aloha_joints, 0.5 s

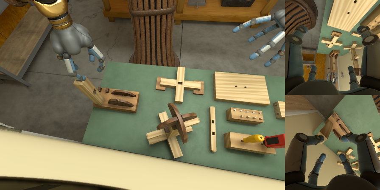R joints 57 72 -78 116 69 -104 -30, 656 -287 353, 16 -3 -99, 14 99 0, 82, tips 0 -51 179, 52 0 179, 0 50 179, -50 1 178. L joints 94 61 -86 108 -84 89 67, 532 442 268, 10 -57 -82, 60 69 -41, 195, tips 0 110 179, 110 0 179, 0 -110 179, -110 0 179. Torso joints 469. Base. Camera 990 -24 802, -41 -7 -91, 1 100 -8
[1.644, 1.069, -1.501, 1.885, -1.460, 1.547, 1.178, 1.00, 0.000, 0.110, 0.179, 0.110, 0.000, 0.179, 0.000, -0.110, 0.179, -0.110, 0.000, 0.179, 1.000, 1.248, -1.363, 2.021, 1.205, -1.813, -0.521, 0.42, 0.000, -0.051, 0.179, 0.052, 0.000, 0.179, 0.000, 0.050, 0.179, -0.050, 0.001, 0.178, 0.469, 0.000, 0.000, 0.000]

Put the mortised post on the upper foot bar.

[1.643, 1.070, -1.501, 1.885, -1.460, 1.547, 1.178, 1.00, 0.000, 0.110, 0.179, 0.110, 0.000, 0.179, 0.000, -0.110, 0.179, -0.110, 0.000, 0.179, 1.080, 1.327, -1.433, 1.942, 1.241, -1.678, -0.603, 0.42, 0.000, -0.051, 0.179, 0.052, 0.000, 0.179, 0.000, 0.051, 0.179, -0.050, 0.001, 0.178, 0.468, 0.000, 0.000, 0.000]
